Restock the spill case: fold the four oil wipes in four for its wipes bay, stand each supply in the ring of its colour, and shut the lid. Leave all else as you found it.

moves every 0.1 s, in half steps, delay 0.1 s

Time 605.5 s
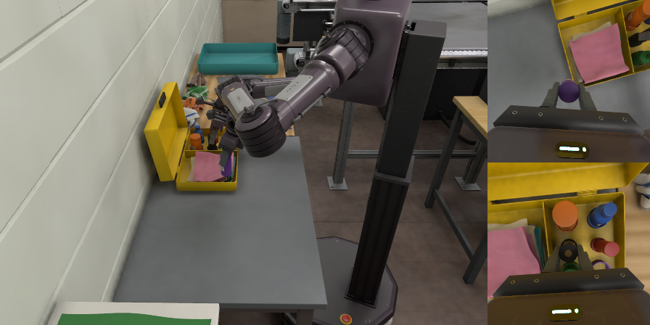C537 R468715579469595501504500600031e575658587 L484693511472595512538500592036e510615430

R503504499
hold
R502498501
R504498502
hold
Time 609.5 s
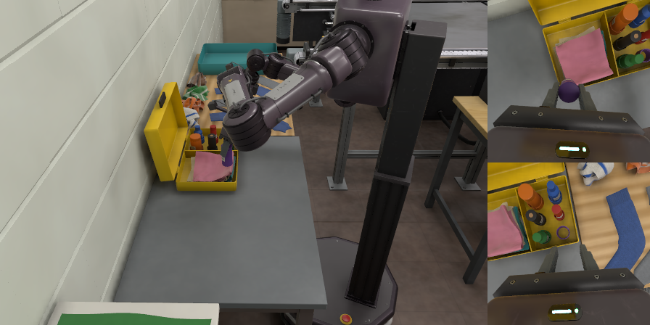C537 R497691601469595505517500599043e598666582 L484691525472595512539500592036e503618442

R549496536501504498500 L505496543500502500500e472492546
R552498535501504498500 L504496549e470488554
R552498534500504500500 L505496556500502500500e469482561
R552496534 L505496561e468476567
R552496531500504500500 L504496563e470472572
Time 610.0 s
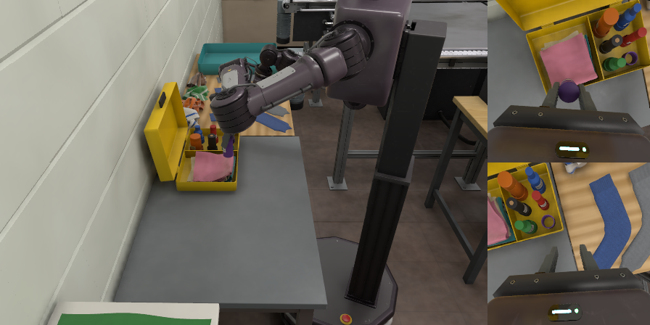C537 R510690610469595506521500598043e607667577 L485691538472595513541500591036e495615455

R548498529 L502494566500502500500e475474575
R544498527500504500500 L504494567e485488573
R540498523 L504496567502502501500e493500566
R532498516500502500500 L503498564
R523498512501502498500 L503498564499502502500
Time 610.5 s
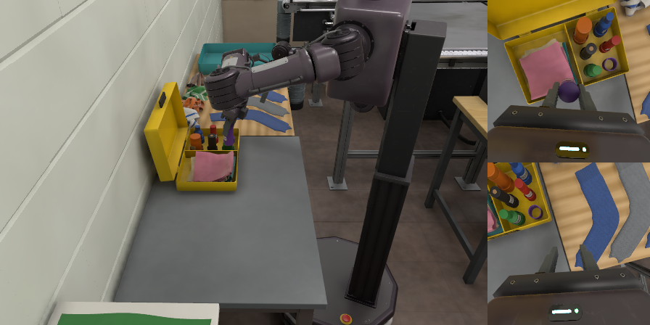C537 R522690618469595507524501597043e612666569 L485690557472595513542500591036e489610475

R516498508 L504498563
R512500506500502500500 L503498564500502500500
R510500503 L502500566
R508498502 L502500566
R508498502e505502507 L500502565
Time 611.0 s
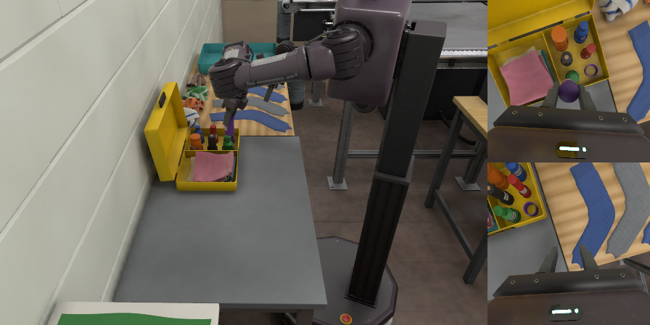C537 R525690620470595507525500597043e613665567 L485691575472595513543501590036e491611493

R508498502 L499504564502502501500
R506498501 L500506561
L500506552
R503500499 L499508542e518496543
L497518532e518504534
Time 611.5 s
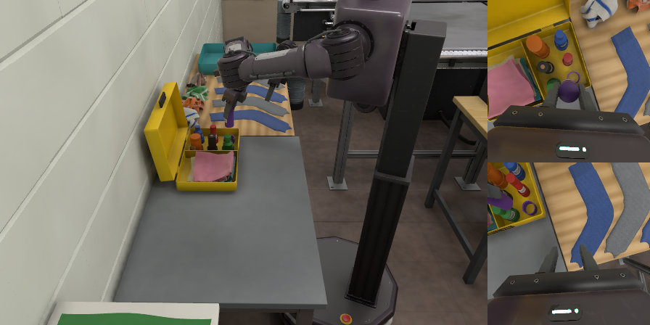C537 R526690620470595507525500597043e614665567 L485693592472595513544500590036e496612509

L497536523e520520526
R502498496 L499550515
L499550506
L500540500
L502528496
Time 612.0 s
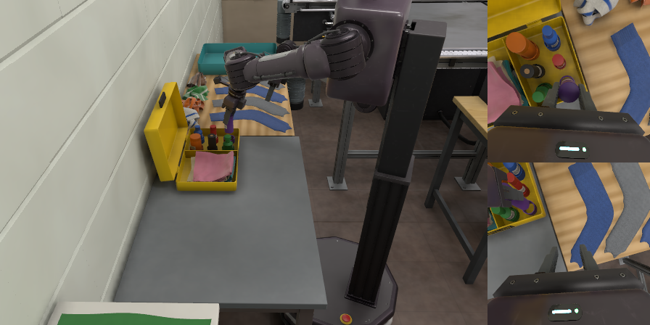C537 R527690620470595507525500597043e614665567 L484704597472595513544500590036e501616516

L502518496
L502508496
hold
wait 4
R500498496 L500496496
hold
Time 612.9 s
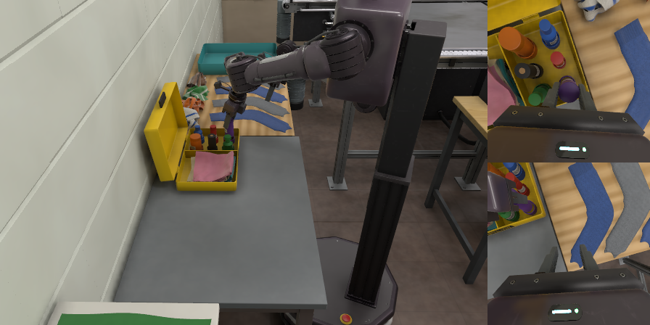C537 R527690620470595507525500597043e614665567 L484708597472595514544500590036e502619516

hold
R502498496
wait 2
L499500497
L499502497
L499506497
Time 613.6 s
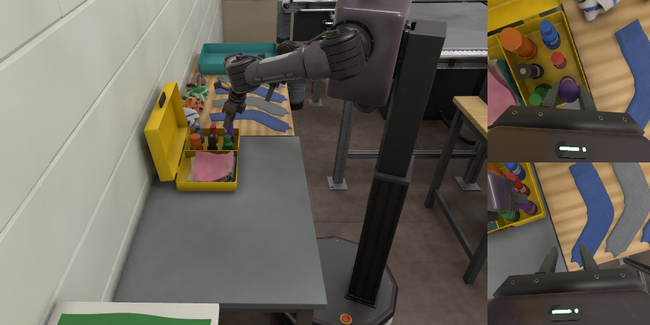C537 R527690620470595507525500597043e614665567 L484708597472595514544500590036e502619516

L499508497
L502508496
L502508496
L502508496
L501508498
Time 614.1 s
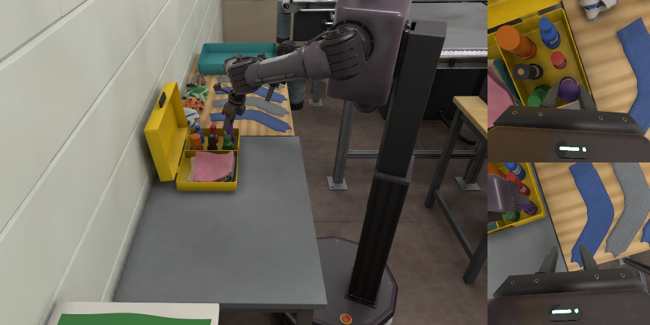C537 R527690620470595507525500597043e614665567 L483710597472595514544500590036e503620516

L501508498
L502508496
L502510496
L501510498
L501508498
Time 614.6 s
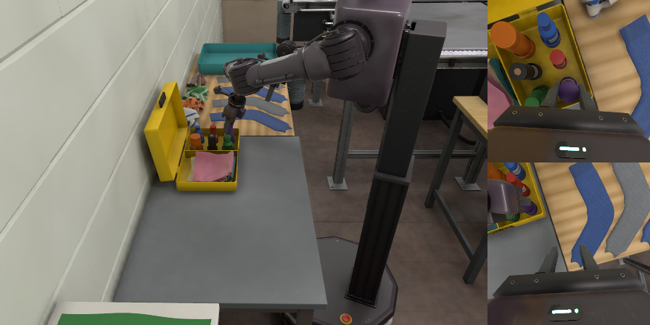C537 R527690620470595507525500597043e614665567 L483713596472595514544500590036e504621517

L501508498
L501508498
L502506496
L502504496
L502498496
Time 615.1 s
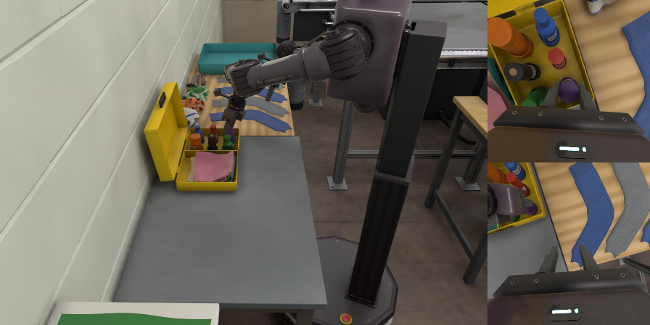C537 R527690620470595507525500597043e614665567 L483716597472595514544500590036e505622517

hold
hold
hold
L501498498
hold
L501498498500502500510
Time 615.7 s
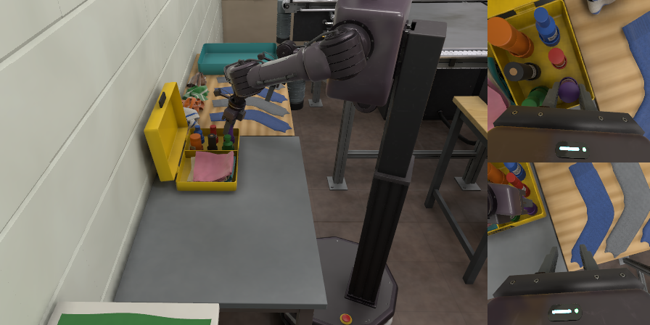C537 R527690620470595507525500597043e614665567 L483716597472595514544500590036e504622517

L501498498500502500503
L501498498500500500511
hold
L502498496
hold
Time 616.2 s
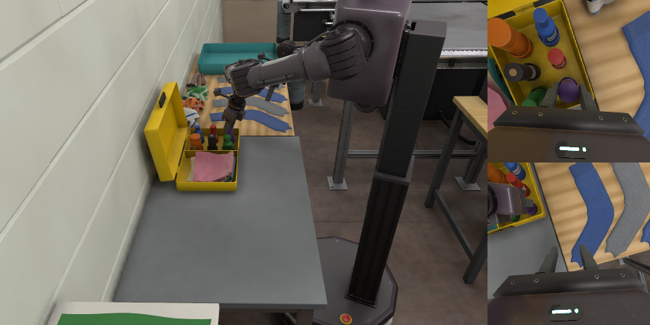C537 R527690620470595507525500597043e614665567 L483716597472595514545500589039e505622517

hold
hold
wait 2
L504484497
L505468496
L505452494
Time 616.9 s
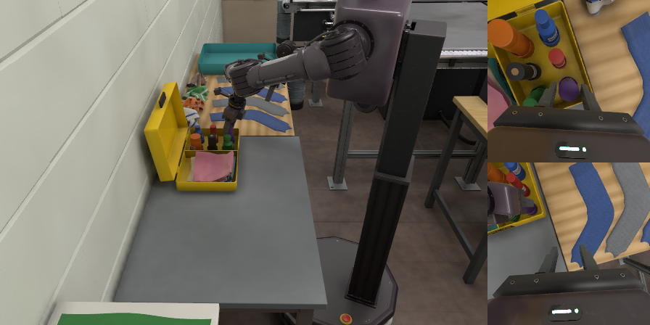C537 R527690620470595507525500597043e614665567 L484714597472595514545500589047e504622517

R499498497501500503500 L510442489
R498498499502500505500 L512436486
R496498498504500506500 L514440482
R496498498504500506500 L514450478502498501500e483478485
R496496498502498505500e504500502 L512464477e486484484
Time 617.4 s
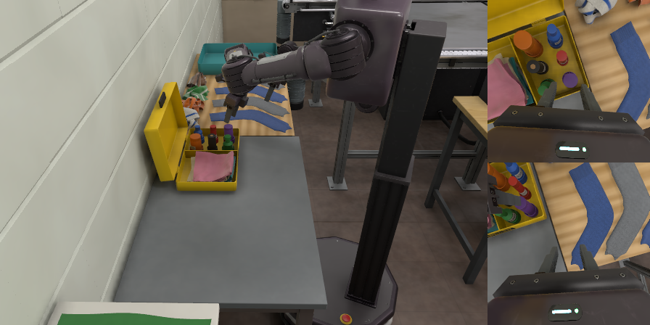C537 R526690620466594509525500597043e615665566 L486698594472595514545500590047e499617512

Re502500505 L508482484
hold
R501500498500500500503e503504513
R498500499501500503500e503504511 L503492486
R496498498502500505500e501500503 L508482466
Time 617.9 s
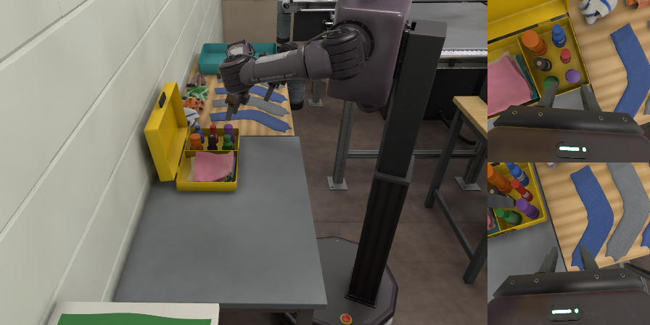C537 R525689620465593509524500597043e617665567 L487695591472595514544499590047e497615509

R495496497502500505500 L509480451500498500500
R494494495502498505500 L507482443e483492458
L505488455e487488469
R499498497e496502507
R500500500e500504513
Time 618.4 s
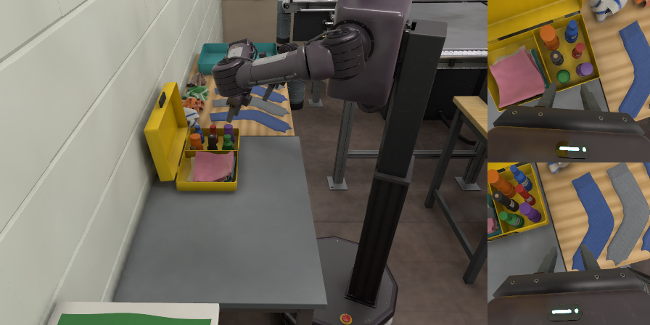C537 R523689620461591510523500597046e617664565 L489690579472595514543499590047e493613499

R499498502501500503500e497504510 L504496488e496490495
R496496498 L505490460e486476470
R494494495502498505503 L506488436500498500500e482468452
R490492493502498505500 L507488425e483464446
R492494494502498505500 L507490438e489474456
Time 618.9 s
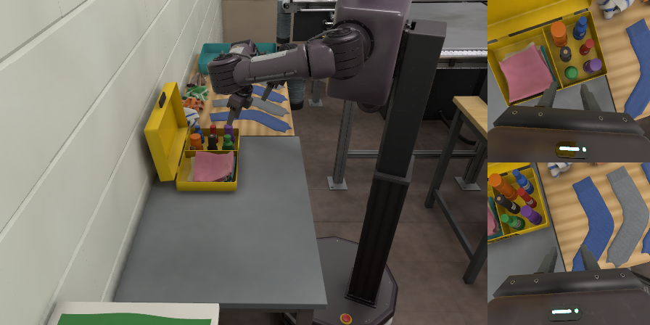C537 R522688620458590510523500597046e617664566 L490689570472595514543500591047e490608493

R496496498501500503500e492504507 L504496471
Re494504517
R499500502 L503500495
R496498500501498503500 L507496470500498500500
R493494496 L509494448e498490461
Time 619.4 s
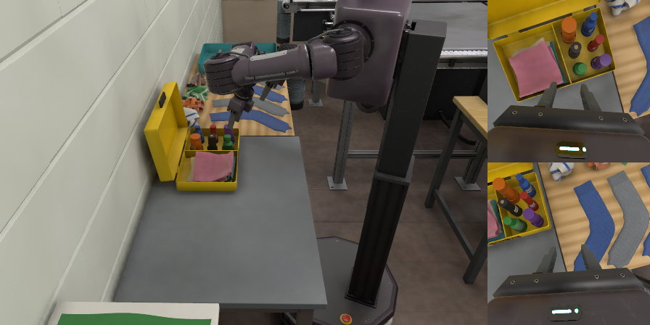C537 R520688620456589510522500598049e616665566 L490688563472595514542500591047e489605486

R496494494501500503500e488504505 L506494462e497486476
Re488504510 L502496487
hold
R501500503500500500504e490504515 L502500501
R498498499e487504512 L504498484
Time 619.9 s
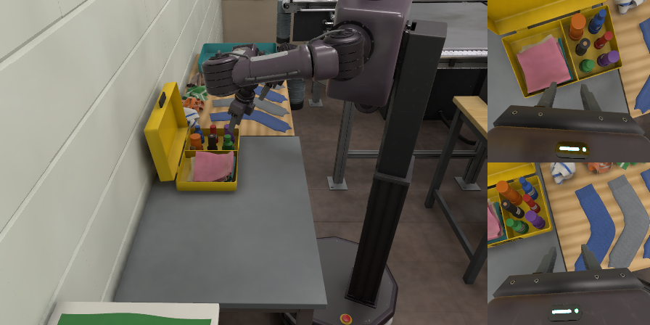C537 R519687619455589510522500598049e614665566 L491687557472595514542499591047e488603480

R491494495501498503500e484500501 L507496456500498500500
R492492494e484500496 L507496456
R496496494501500503500e487502503 L505496478
Re487504507
R497498501500500500503 L505498491
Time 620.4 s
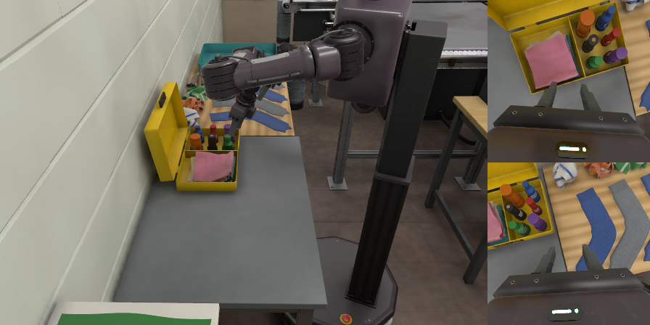C537 R518686618453588510521500598053e612665567 L492687549472595514541499591047e488603474

R491492495501498503500 L507496463497498501500
R484488487500498504504 L510496440
R479484480500498504500 L511494429500498500500
R475482478502498505503 L511496429
R474482480502498505500 L511496434500498500500
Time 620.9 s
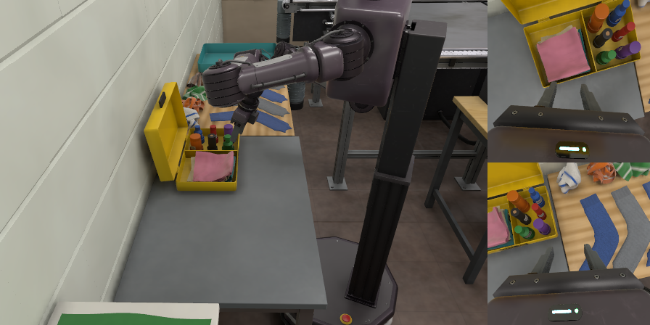C537 R513684615450586510519500598063e610666568 L493686537471595512539500592047e490602463

R472480481502498505504 L511496434500498500500
R471478478500498504500e477500519 L510496436500498500500e528488431
R471478474500498504504e475500519 L512496437500496500500e532486433
R469478473502498505500e477502519 L512496437
R469478473502498505503e477502522 L513498439500498500500
